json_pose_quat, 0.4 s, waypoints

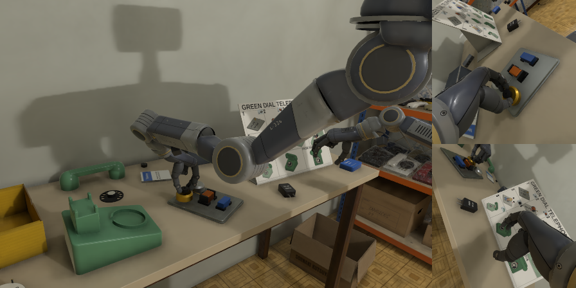R 402 -220 112, 36 -1 -93, 74 61 28, 63, tips 14 7 125, 24 85 125, 6 86 126, -9 40 66, -21 39 59. L 568 259 52, 0 1 -100, -4 100 1, 23, tips 18 -27 124, 24 -65 125, 7 -66 124, -10 -40 59, -22 -40 53. Base. Camera -121 680 489, 74 -58 -34, -60 -80 5
{"right": {"position": [0.402, -0.220, 0.112], "rotation": [0.165, 0.435, 0.882, 0.076], "gripper": 0.063, "thumb": [0.014, 0.007, 0.125], "index": [0.024, 0.085, 0.125], "middle": [0.006, 0.086, 0.126], "ring": [-0.009, 0.040, 0.066], "little": [-0.021, 0.039, 0.059]}, "left": {"position": [0.568, 0.259, 0.052], "rotation": [0.001, 0.021, -1.000, -0.005], "gripper": 0.023, "thumb": [0.018, -0.027, 0.124], "index": [0.024, -0.065, 0.125], "middle": [0.007, -0.066, 0.124], "ring": [-0.010, -0.040, 0.059], "little": [-0.022, -0.040, 0.053]}, "base": [0.000, 0.000, 0.000]}

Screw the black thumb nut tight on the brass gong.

{"right": {"position": [0.401, -0.220, 0.113], "rotation": [0.165, 0.436, 0.882, 0.076], "thumb": [0.015, 0.007, 0.125], "index": [0.024, 0.086, 0.125], "ring": [-0.010, 0.040, 0.066], "little": [-0.021, 0.040, 0.060]}, "left": {"position": [0.566, 0.259, 0.053], "rotation": [0.003, 0.422, -0.907, -0.002], "thumb": [0.018, -0.028, 0.124], "little": [-0.021, -0.040, 0.054]}}
